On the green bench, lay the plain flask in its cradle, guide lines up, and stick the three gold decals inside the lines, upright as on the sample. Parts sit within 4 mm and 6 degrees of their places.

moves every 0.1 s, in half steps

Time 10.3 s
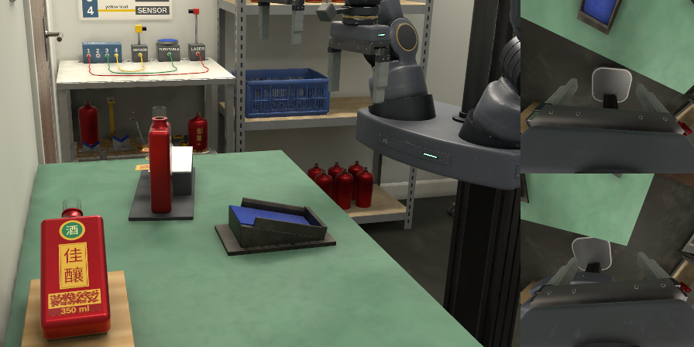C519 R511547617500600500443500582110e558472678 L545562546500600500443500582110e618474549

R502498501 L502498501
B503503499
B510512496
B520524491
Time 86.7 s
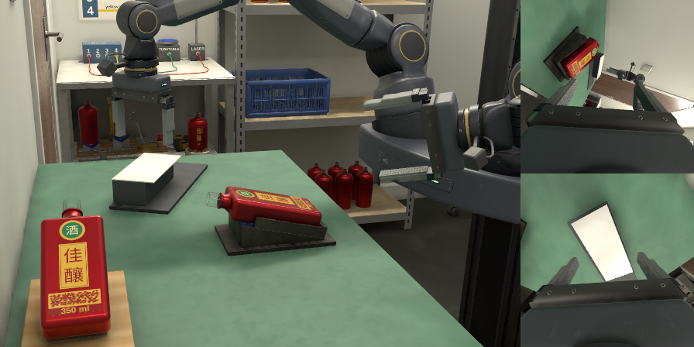C519 R444590562500600500413500550110e506509604 L546569494409524534472405492110e675537462

R504516501
R508528501
R508536501498500499500
R506542500
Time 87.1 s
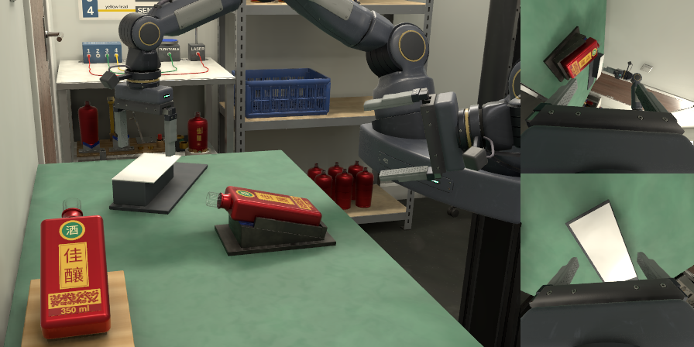C519 R445596562501600500413501550110e506511604 L546569494409524534472405492110e675537462

R504540500
R504538501499502502500
R501534503
R501532503500502500500
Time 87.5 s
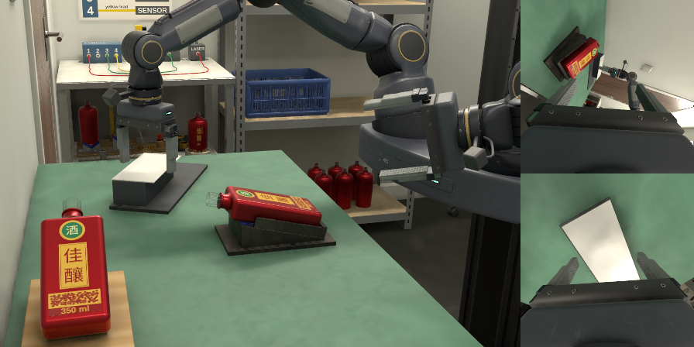C519 R445605562500600500414500550110e504513603 L546569494409524534472405492110e675537462

R501526503500504500500e490518503
R502516505500510500500
R503508510500514500500
R502502511500516500500
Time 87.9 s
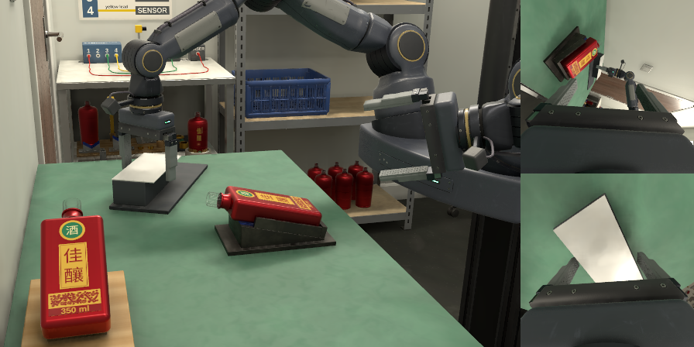C519 R445608562500600500417500556110e503515604 L546569494409524534471405492110e675537462

R503500510500518500500
R503500508500514500500
R502498505500508500500
hold
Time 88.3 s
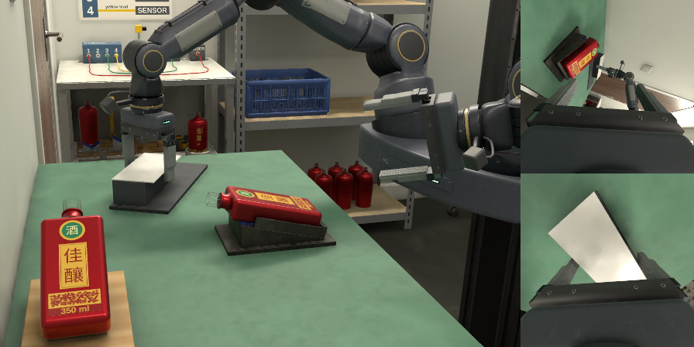C519 R445608564500600500423500564110e503515604 L546569494409524534471405492110e675537462

R503498503500502500500
hold
hold
R501498503500506500500
R500498504500512500500
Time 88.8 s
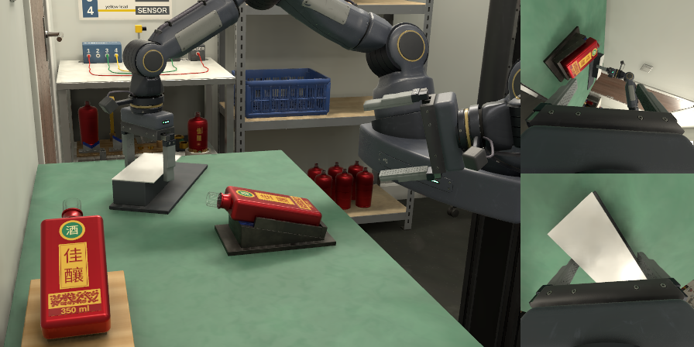C519 R445608564500600500424500565110e503515604 L546569494409524534472405492110e675537462

R498498506500520500500
R495498507500530500500
R492498510500544500500
R489498513500556500500
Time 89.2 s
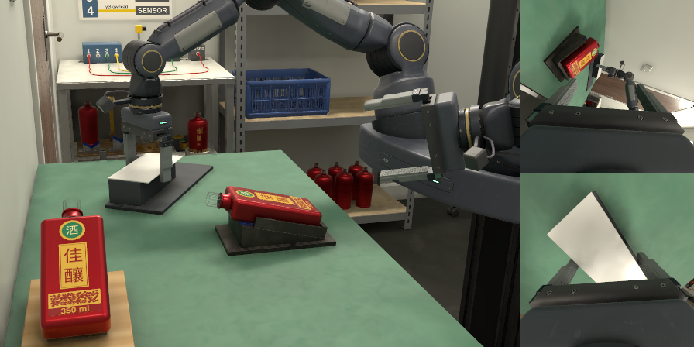C519 R445608564500600500432500574110e503515604 L546569494409524534472404492110e675537462

R488498515502560501500
R486496514498562499500
R488496515498560499500
R490496515498560499500
